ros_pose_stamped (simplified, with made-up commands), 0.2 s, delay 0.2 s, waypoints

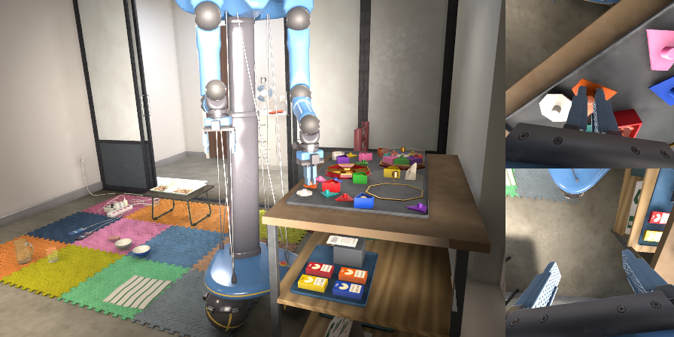R 387 -243 1002, 1 0 -100, 50 86 0, 94. L 510 77 857, 1 0 -100, 2 100 0, 13. Base. Camera 1707 -623 1268, -90 35 -25, 37 93 -5
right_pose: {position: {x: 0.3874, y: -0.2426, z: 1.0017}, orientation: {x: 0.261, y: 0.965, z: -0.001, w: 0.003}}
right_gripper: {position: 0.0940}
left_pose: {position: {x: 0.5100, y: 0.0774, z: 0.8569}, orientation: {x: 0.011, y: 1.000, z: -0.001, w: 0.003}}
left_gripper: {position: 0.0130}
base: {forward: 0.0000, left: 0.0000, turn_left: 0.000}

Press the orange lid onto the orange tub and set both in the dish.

right_pose: {position: {x: 0.3861, y: -0.2421, z: 1.0017}, orientation: {x: 0.258, y: 0.966, z: 0.002, w: 0.001}}
left_pose: {position: {x: 0.4992, y: 0.0971, z: 0.9093}, orientation: {x: 0.012, y: 1.000, z: 0.000, w: 0.002}}
left_gripper: {position: 0.0004}
base: {forward: 0.0004, left: 0.0000, turn_left: 0.000}
